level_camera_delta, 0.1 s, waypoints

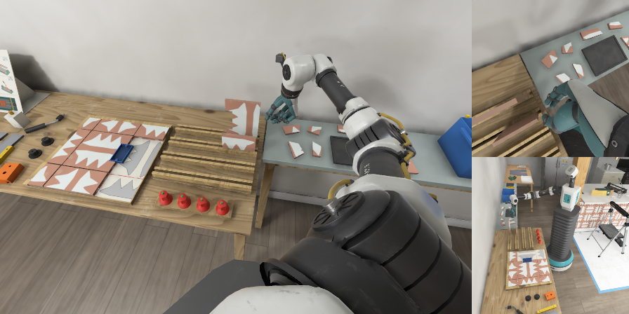R 131 528 629, -60 80 -4, 74 57 36, 19, tips 15 29 124, 23 64 125, 6 64 125, -10 40 66, -21 39 59. Base. Head -40 50. Camera 706, 0 77 64, 100 0 0

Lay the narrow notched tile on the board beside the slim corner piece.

R492505520535449506502t500499501i500501501m500502501r500500500l500500500 B500500500 E503498
